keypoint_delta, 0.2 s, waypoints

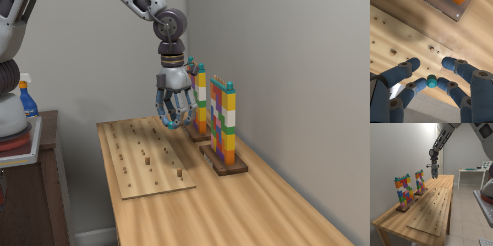R -37 371 1020, 1 100 -1, 72 -1 -70, 31, tips 19 -24 147, 18 24 147, -18 15 148, -18 -15 148. Camera 1386, -1 35 94, 100 4 0

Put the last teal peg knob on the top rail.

R529460551489500473515500523t500500500i500500499m500493498r500507498
